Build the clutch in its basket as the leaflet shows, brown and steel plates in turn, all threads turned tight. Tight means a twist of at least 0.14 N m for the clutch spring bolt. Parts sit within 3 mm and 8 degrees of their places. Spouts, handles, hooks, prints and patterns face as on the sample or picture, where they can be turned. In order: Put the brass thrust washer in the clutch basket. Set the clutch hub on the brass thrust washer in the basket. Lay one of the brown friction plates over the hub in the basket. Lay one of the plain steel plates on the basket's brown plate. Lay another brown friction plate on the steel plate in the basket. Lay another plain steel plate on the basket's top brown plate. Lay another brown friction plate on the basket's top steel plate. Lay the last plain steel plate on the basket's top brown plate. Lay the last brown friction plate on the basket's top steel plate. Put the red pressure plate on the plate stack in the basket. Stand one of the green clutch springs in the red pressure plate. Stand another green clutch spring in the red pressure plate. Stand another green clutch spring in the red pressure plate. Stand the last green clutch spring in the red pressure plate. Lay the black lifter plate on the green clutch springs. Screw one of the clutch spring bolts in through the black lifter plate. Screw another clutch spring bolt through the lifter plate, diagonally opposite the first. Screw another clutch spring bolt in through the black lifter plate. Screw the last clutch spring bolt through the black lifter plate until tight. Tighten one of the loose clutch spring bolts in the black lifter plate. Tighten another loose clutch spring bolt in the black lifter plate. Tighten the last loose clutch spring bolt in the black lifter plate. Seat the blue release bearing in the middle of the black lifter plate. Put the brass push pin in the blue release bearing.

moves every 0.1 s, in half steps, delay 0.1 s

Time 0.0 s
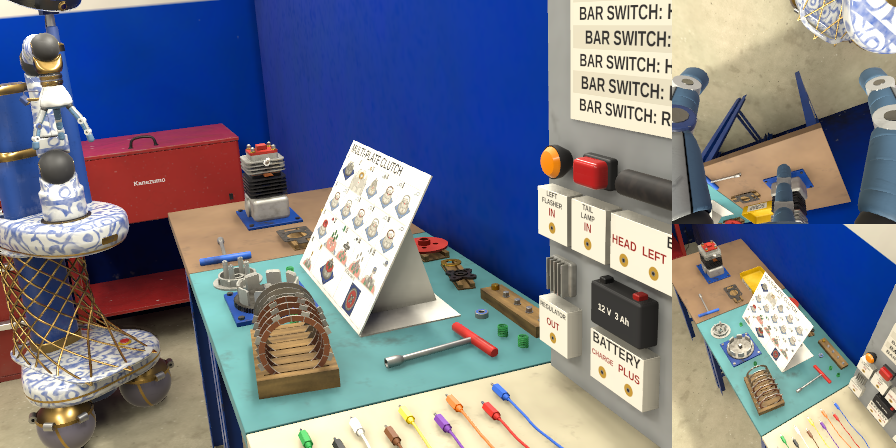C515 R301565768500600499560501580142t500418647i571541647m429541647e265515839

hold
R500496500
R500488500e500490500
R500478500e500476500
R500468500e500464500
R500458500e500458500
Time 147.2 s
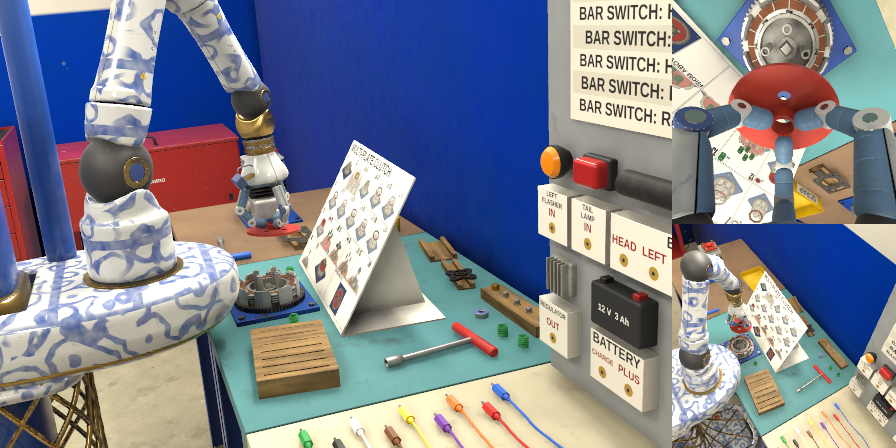C515 R460594604506600501441503580022t500480632i516510632m484509632e429469563

B483480500
B490489500
hold
hold
hold
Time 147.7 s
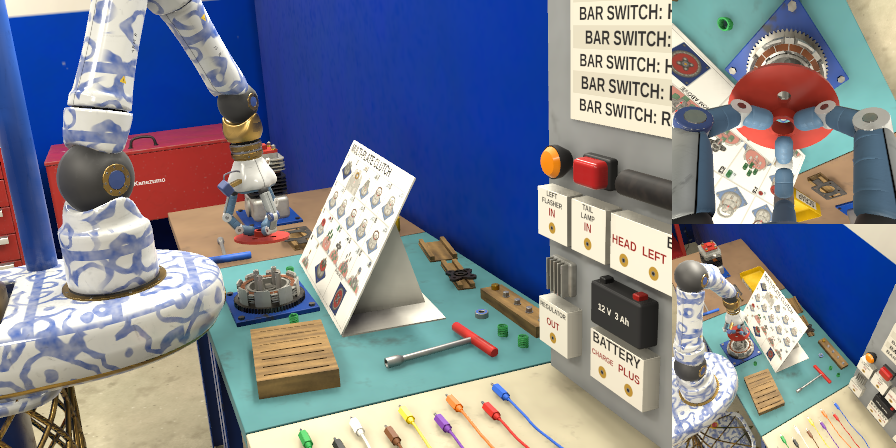C515 R456594595506600501441503580022t500480632i516510632m484509632e424469552

Ri486493490
hold
hold
R500496500
R500496500502500499500
R500506500506502498500
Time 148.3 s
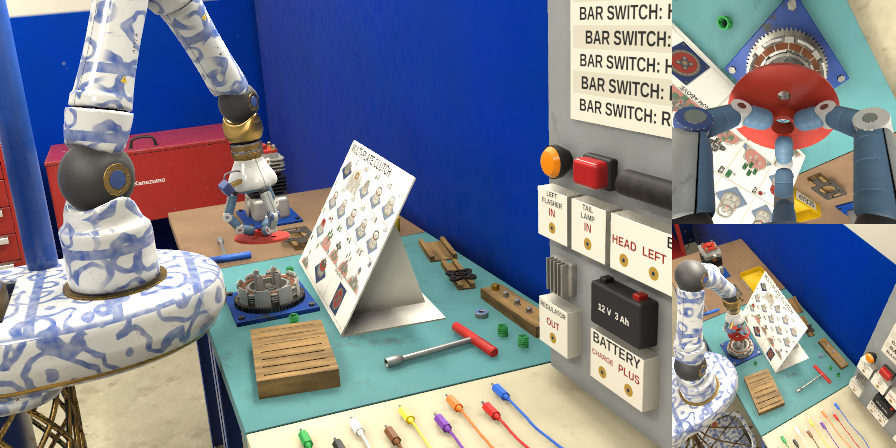C515 R456594595506600501441503580022t500480632i516510632m484509632e424469552

R499524498507502496500
R501550498509502495500
R500568500511502495500
R499560498510502497500
R499540498508502498500
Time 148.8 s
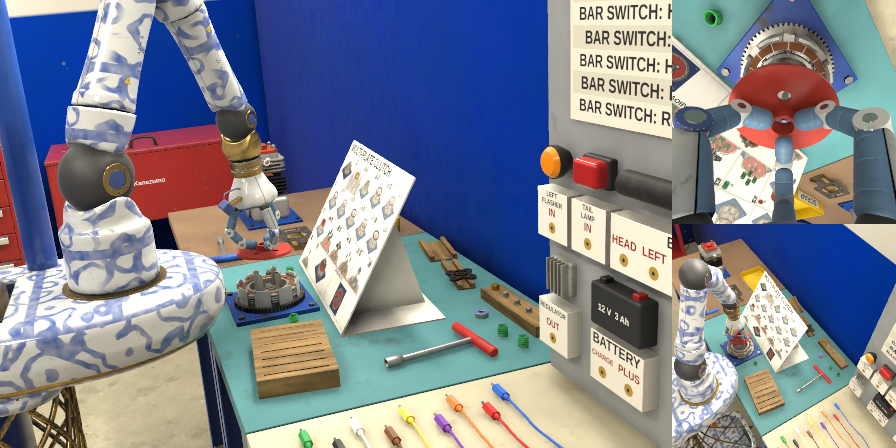C515 R457603595509599507442499581022t500480632i516510632m484509632e428471557

R499518498
R500506500
hold
hold
R499500498
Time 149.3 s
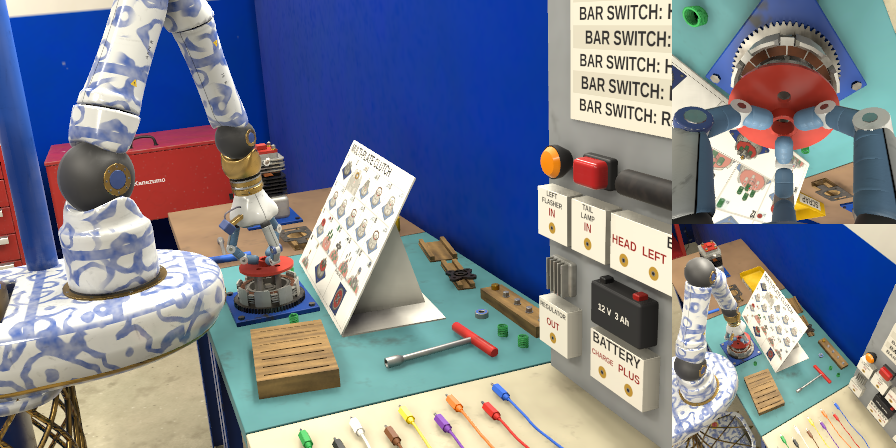C515 R457609596510599511443497582022t500480632i516510632m484509632e431473560

R499504498
R499508498498500501500
R499508498
R502506499
R502504501
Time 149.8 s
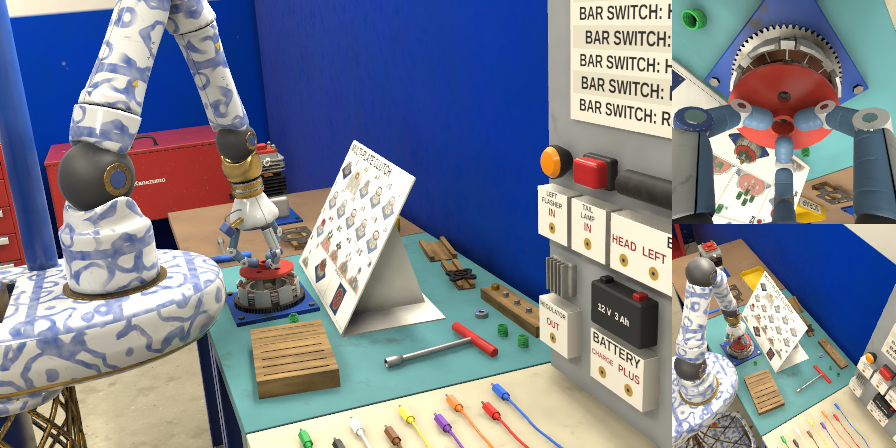C515 R457610595510599510443497582022t500480632i516510632m484509632e431474562

R498502501
R494500500
R497500497
R505500494
R504500501i487492490
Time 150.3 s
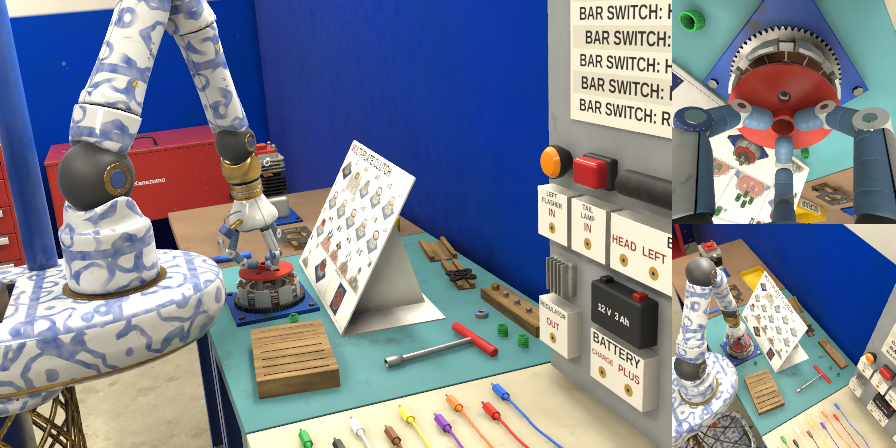C515 R456611595510599510443497582022t500480632i516510632m484509632e432475562

R500500506
R496500501
R496500495
R499500496
R502500499
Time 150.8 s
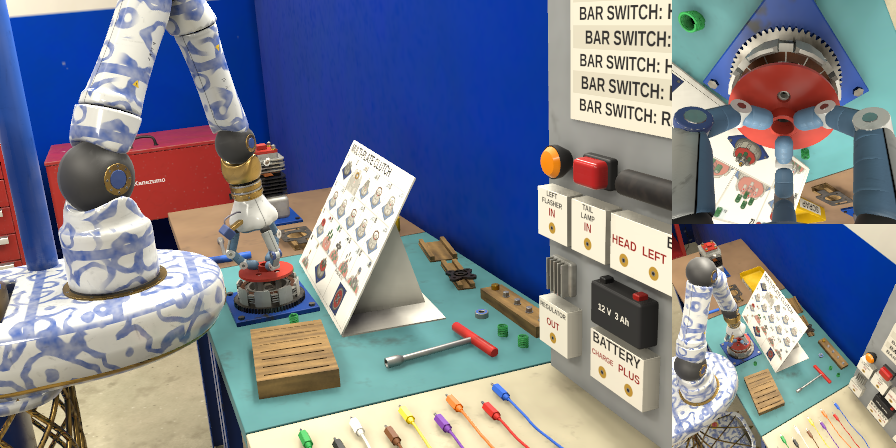C515 R456611595510599510443497582022t500480632i516509632m484509632e432475562

R502500501
R501500502
hold
hold
R500500500
R500504500
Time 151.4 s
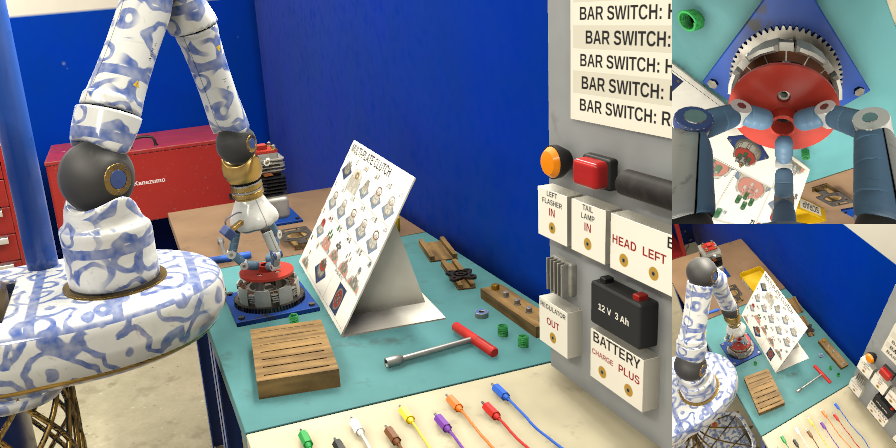C515 R457611595510599510443497582022t500480632i516509632m484509632e432475563

R500506500
R500504500
hold
hold
R499500498t500507497i490494493m509494494
Rt500502499i496498498m503498498
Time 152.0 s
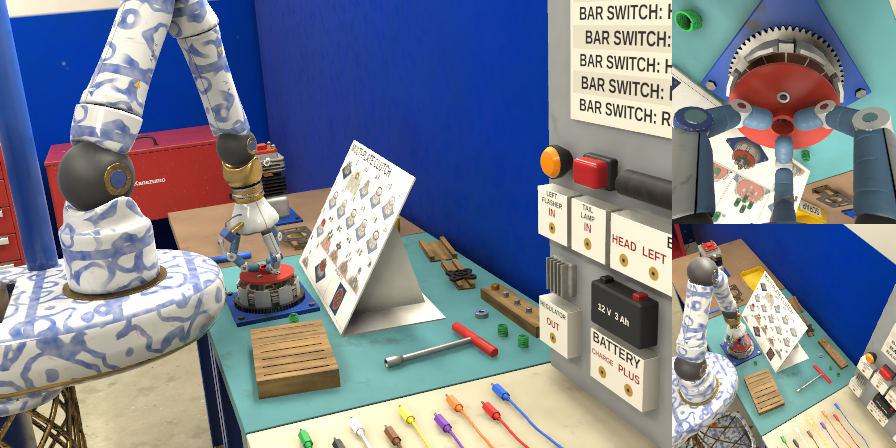C515 R457612595510599510443497582022t500480632i516509632m484509632e433476564

Rt500499500i501500500m499500500
R500498500i501501500m499501500
Rt500498500i502501500m498502500
Rt500493500i507504500m493504500
Rt500494500m494504500
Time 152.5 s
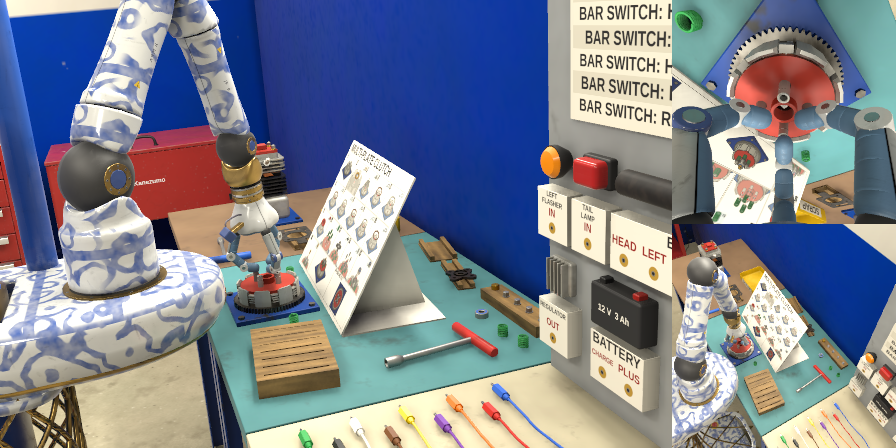C515 R456612595510599510443497582025t500478632i517510632m483510632e432476563

hold
Rm498501501
hold
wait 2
R500484500
R500470500
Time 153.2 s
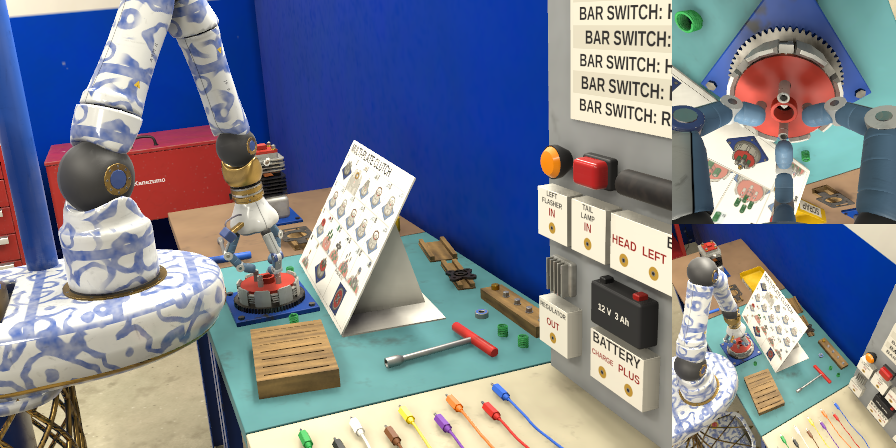C515 R456612595510599510443497582037t500473632i523513632m477513633e432476563

R500464500
R500468500
R502478499
hold
hold
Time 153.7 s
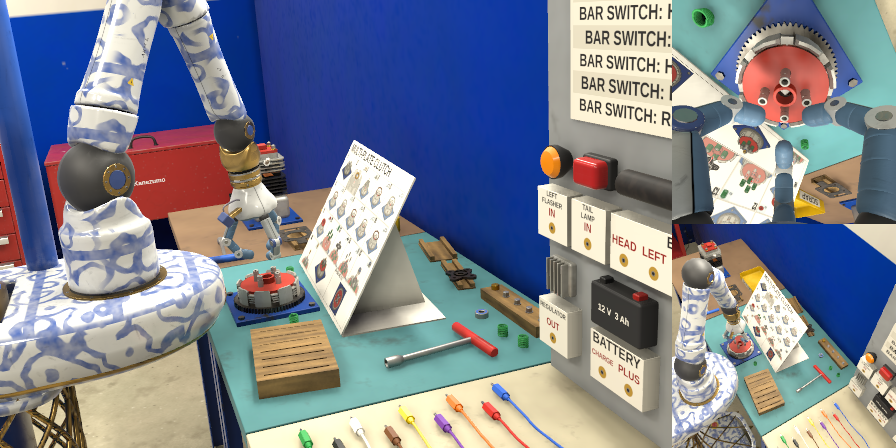C515 R457605595510599510443497582037t500473632i523513632m477513633e429472557

hold
Rt500498503i502501503m498501502
Rt500487510i513507510m488507510
Rt500470515i530517516m471517516
Rt500454512i539522512m461523512
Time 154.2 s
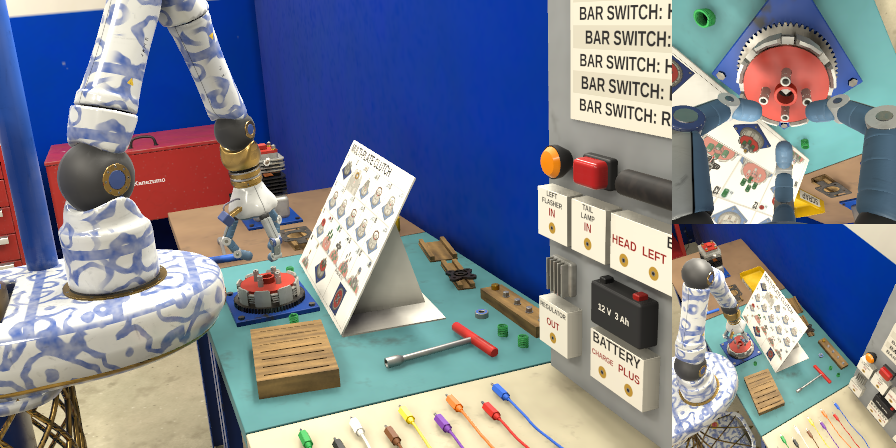C515 R457605595510599510443497582053t500465639i530517639m470517639e429472557

Rt500463505i535520504m465520504
Rt500476499i522513498m478513498
Rt500489498i510506498
hold
hold
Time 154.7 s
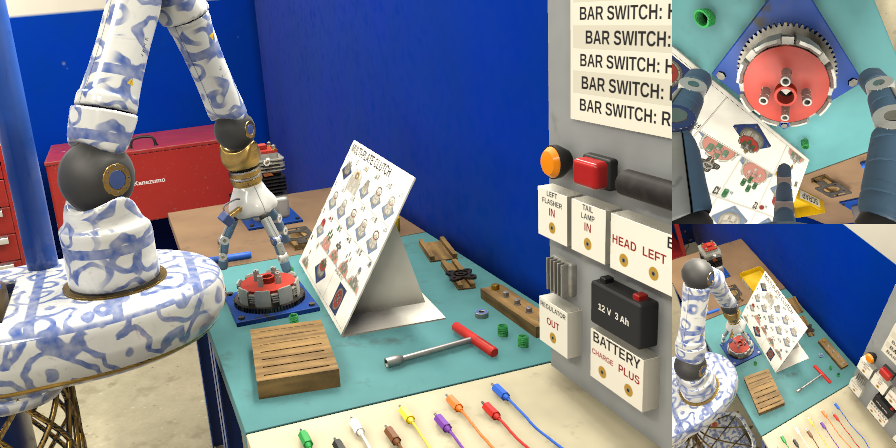C515 R457605595510599510443498582142t500419647i571541647m430541647e429472557

R501492498501502502500
R505484490501504502500
R517476472500510500500
R527474452498516501500t500503500i497498500m502498500
R539480430499522502500t500509500i492496500m507496500
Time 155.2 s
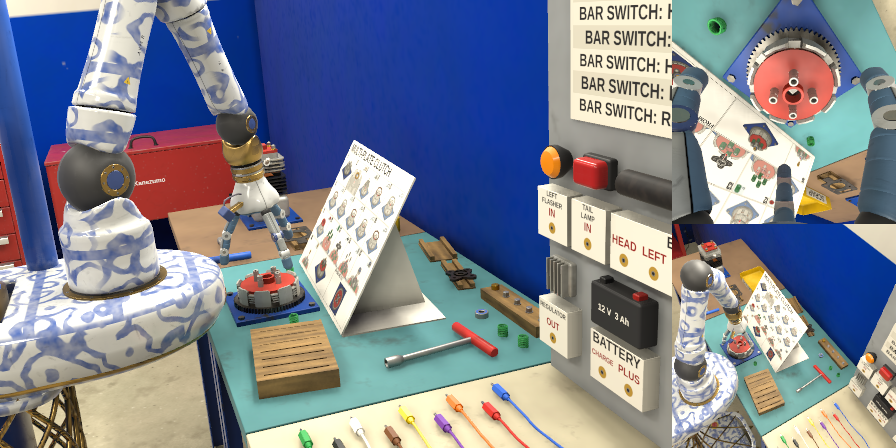C515 R459601591510599509447497585142t500418647i571541647m429541647e428470553

R549490414499526502500t500511500i490494500m510494500
R552496403497530503500t500510499i491495499m509495499
R554496402496532501500t500508499i491495499m509495499
R556498402496532501500t500506500i490494500m510494500
R556498402498530501500t500505500i489494500m511494500
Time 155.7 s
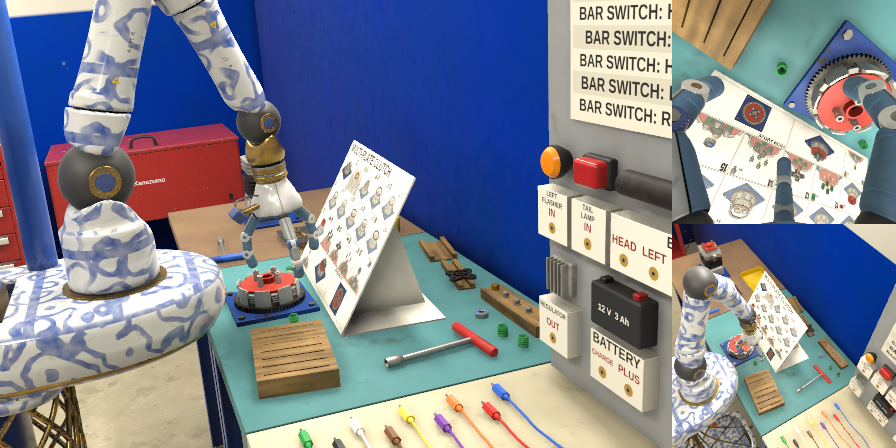C515 R472599568509599506470497595116t500433646i557533646m443533646e430468542

R556498402499530502500t500506500i489494500m511494500
R559498403497532503500t500507500i490494500m510494500
R564502414497536503500t500508500i490494500m510494500e535512492
R572506428496540501500t500508500i490494500m510494500
R583512444497544503500t500509500i490494500m510494500
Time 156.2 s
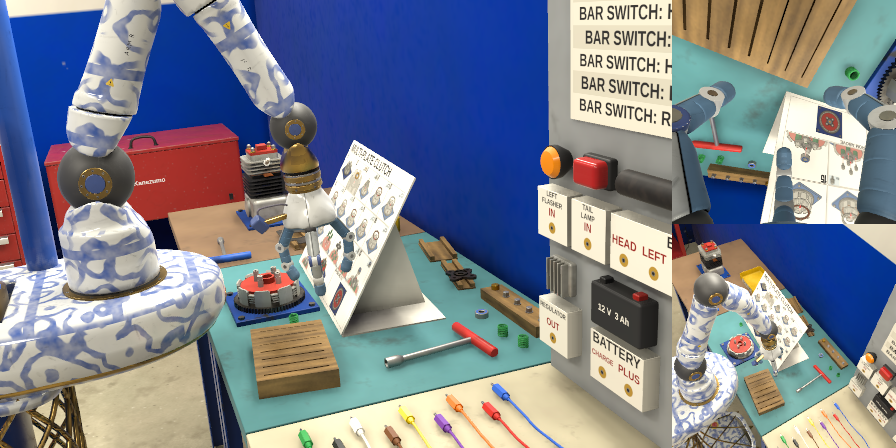C515 R487599544507600502499498600086t500443647i541524647m458524647e437469536

R593516453497548503500t500509500i490494500m510494500
R600520466499552502500t500509500i490494500m510494500
R605524475499554502500t500512500i490494500m510494500
R611526479501554502500t500512500i490494500m510494500
R611526481501554502500t500512500i491495500m509495500
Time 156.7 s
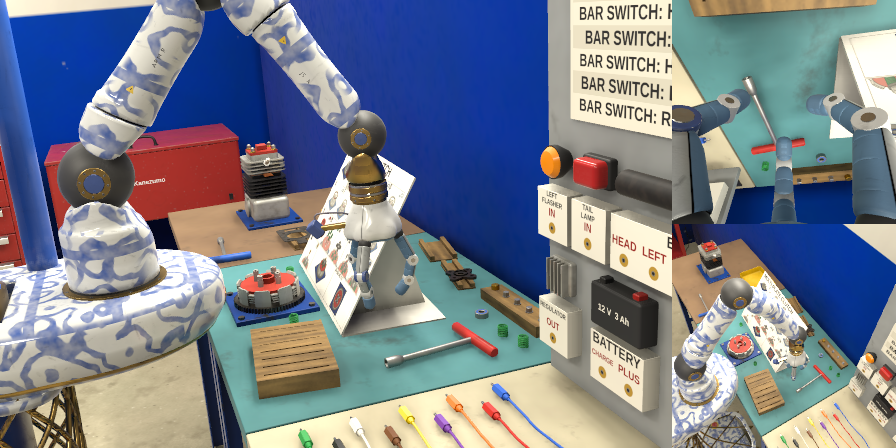C515 R513604533503600499543500590053t500458647i527515647m473516647e455479538

R609524482501554502500t500512500i495497500m505497500
R610524484501552502500t500512500i496498500m504498500
R611524486502546501500t500502499i497498499m503498499
R609524488502536499500t500506498i490494496m510494496
R606524491502524499500t500504500i499500500m501500500
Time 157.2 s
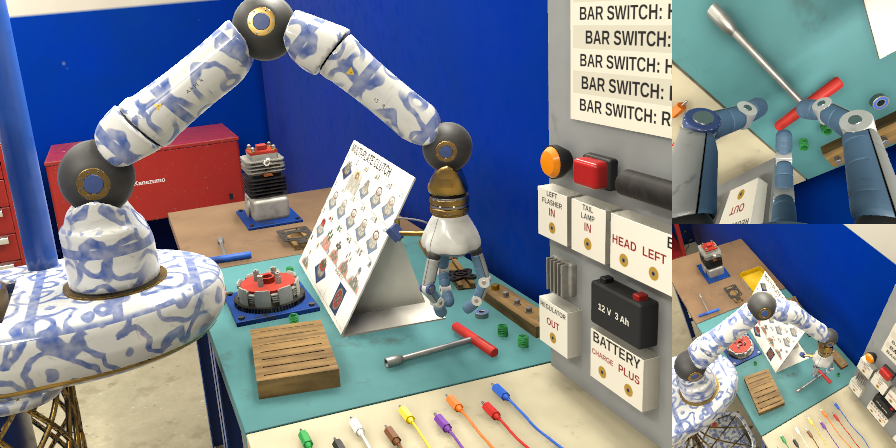C515 R541610529499600499578501562031t500473646i519511646m481511646e474499539

R601526497502516499500t500506499i495497498m505497498
R585526499501508498500t500499501i504503502m496503502
R567524501t500501500i501501500m499500500
R547516503t500501501i504502502m496502502
R530512502
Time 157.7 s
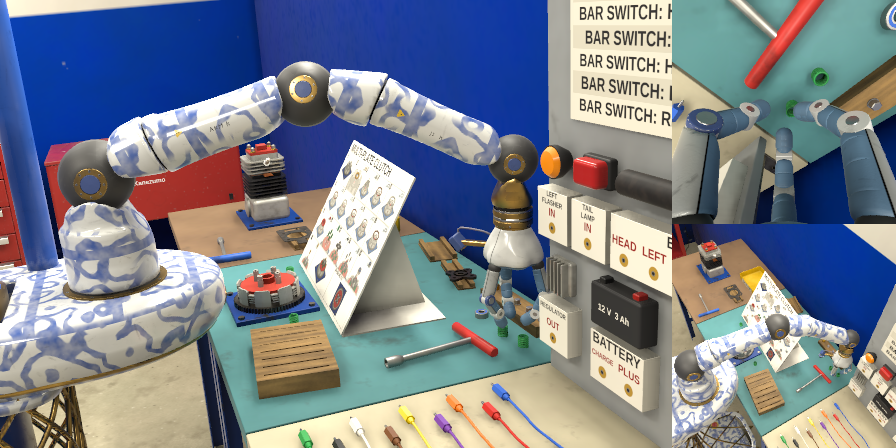C515 R563616528499600500584501554025t500477646i517510646m483510646e487524535

Ri502501501
R504502501
hold
hold
R499504502
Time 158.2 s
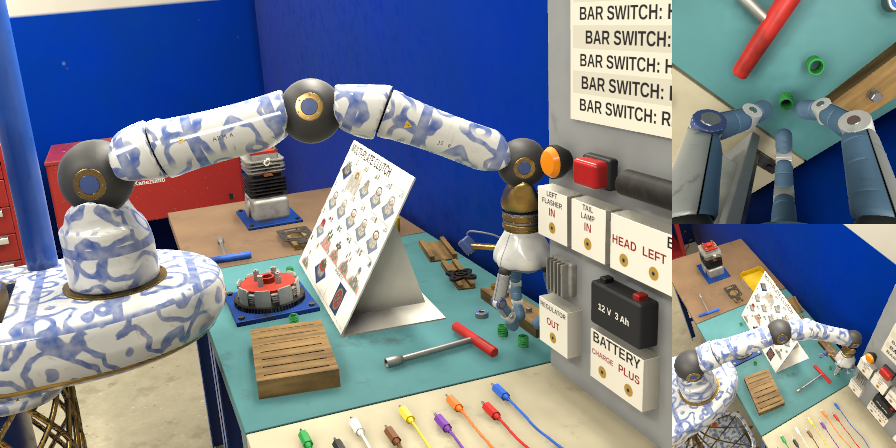C515 R566617528499600500584500554027t500478647i519511647m481511647e489531534

R499512504
R499520504
R499524502
R499524502
R500522500t500503500i497498500m503498500
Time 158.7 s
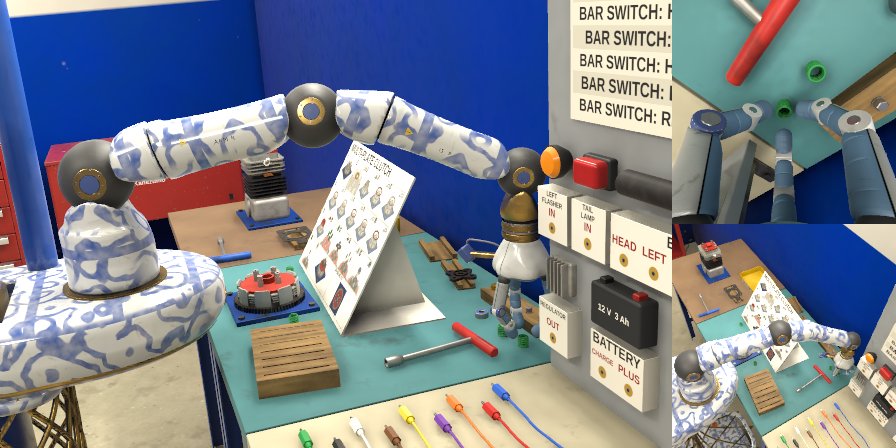C515 R565621529499600500584500554027t500478647i519511647m481511647e489532534

R500516500t500502499i497498498m504498498
R500510500t500507497i491495496m509495496
Rt500501499i498499499m502499499
R500500500t500505499i494497498m506497498
Rt500508497i490494495m510494495
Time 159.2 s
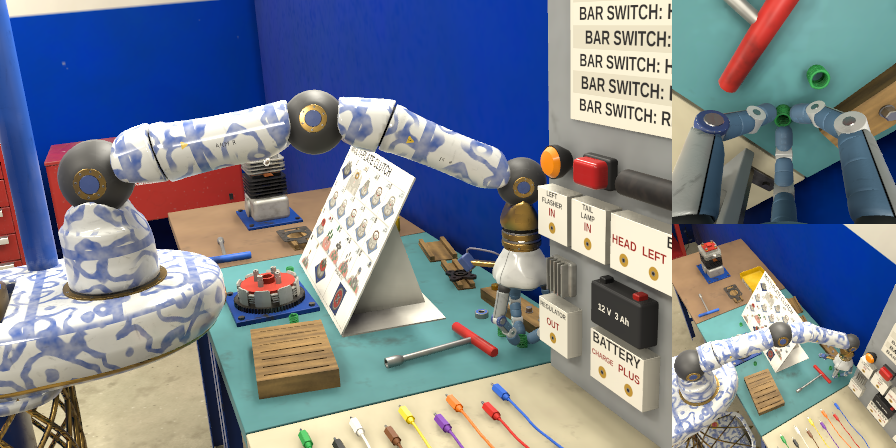C515 R565625529499600500584500554016t500483645i514508645m487508645e489535534

Rt500510496i487493493m513493493
hold
Rt500510496i488493494
Rt500508496i491494495m508495495
Rt500506498i493495497m506496497
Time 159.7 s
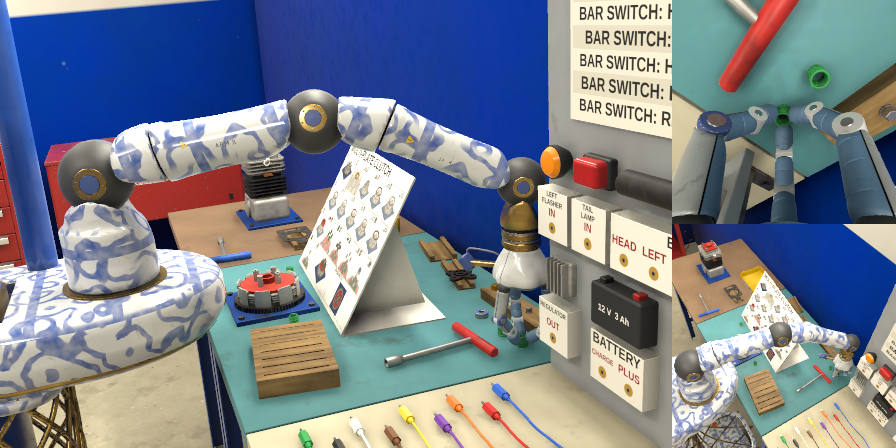C515 R565624529500600500584500554011t500485645i512507644m489507644e489535534

Ri493495496
R500498500
R496492499t500506497
R490484501
R471474502
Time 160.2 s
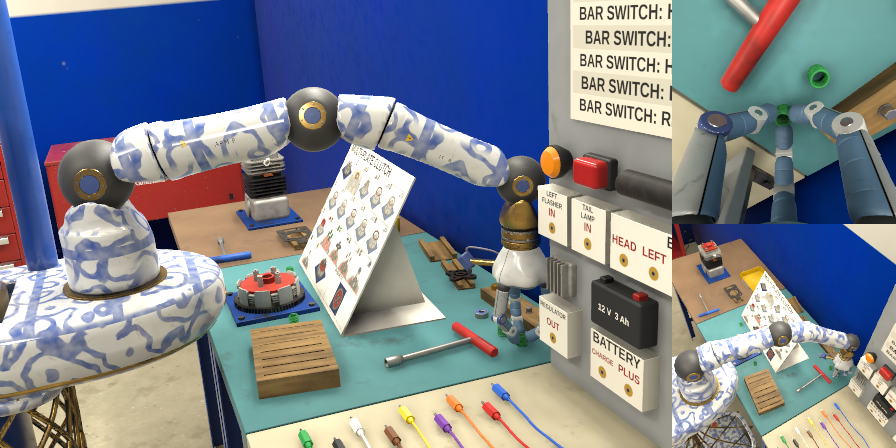C515 R565623529500600500584500554012t500484645i512507645m489507644e489534534

R451466502e476416524
R426466503
R407470505t500508496i491494495m508495496
R397476506t500509496i489494494m509494495
R393478507t500510495i488493493m511493494
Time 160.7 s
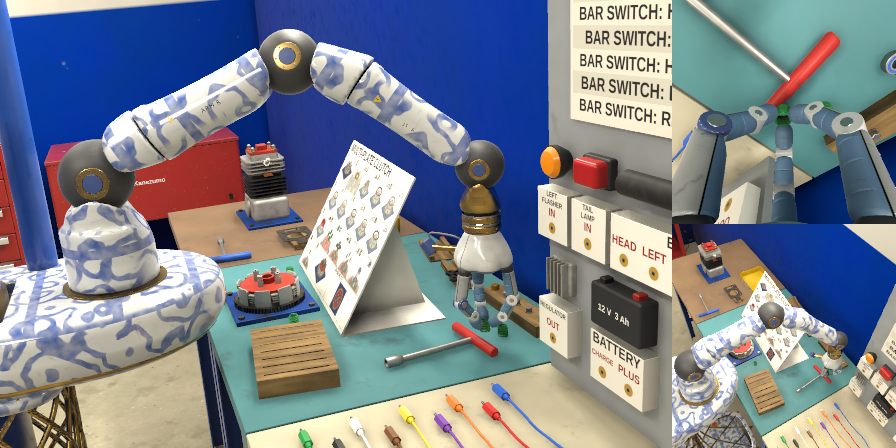C515 R548616530500600500584499554012t500485645i512507645m489507644e482512539

R392478509
R393478511i488492493
R393478513
R396478515
R395478519499500502500
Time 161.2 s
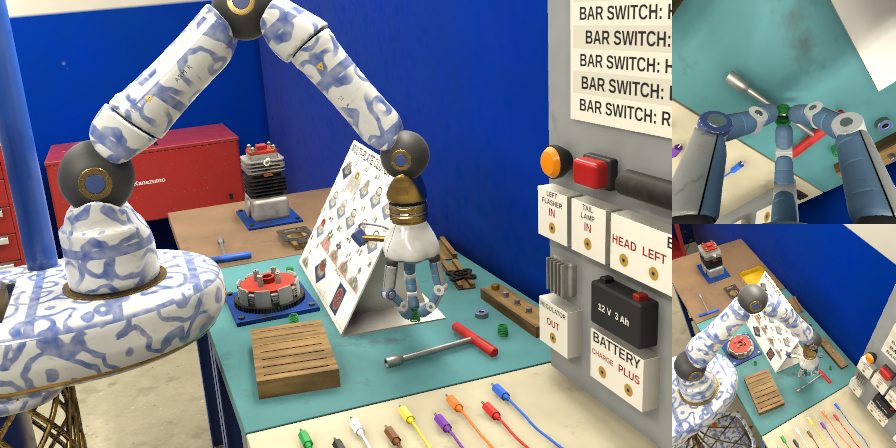C515 R520611532501600500584499554011t500485645i512507645m489506644e467491541

R398478522
R403482533
R413484543
R422488559e446472529
R431490569
